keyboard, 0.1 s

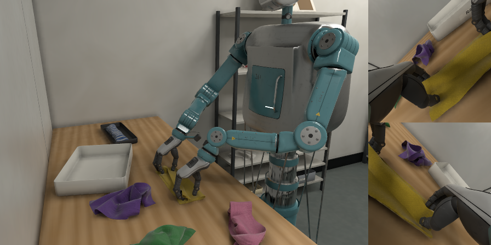R -78 516 1063, 0 100 0, -93 0 -38, 31, tips 15 24 124, 21 69 125, 4 69 125. L 4 516 870, -1 100 0, 93 1 38, 31, tips 15 -23 124, 21 -70 125, 4 -69 125. Base. Camera 532, -1 29 96, 100 2 0

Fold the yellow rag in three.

R> z20 thumb 0 -2 0 index -1 2 0 middle 0 2 0 L> d1 w1 z12 thumb 0 -3 0 index 0 -2 0 middle 0 -2 0
